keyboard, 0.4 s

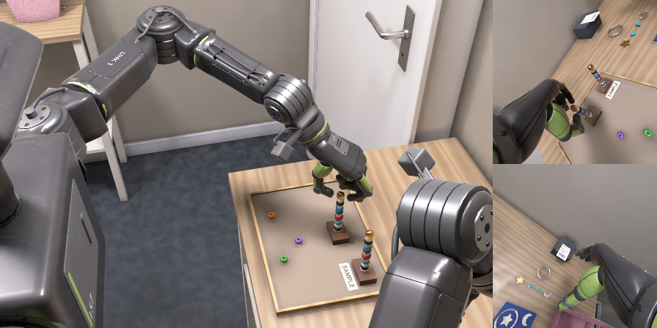R 249 548 338, 0 100 0, 99 0 17, 96, tips 15 -12 123, 21 106 124, 4 106 125, -13 107 122, -28 104 102. L 134 740 704, 0 100 0, -94 0 33, 12, tips 17 -28 106, 17 -67 108, 6 -43 74, -10 -40 64, -22 -39 59. Base. Camera 853, -4 67 74, 100 5 0

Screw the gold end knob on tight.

L> a1 w1 q40 ring 0 0 1
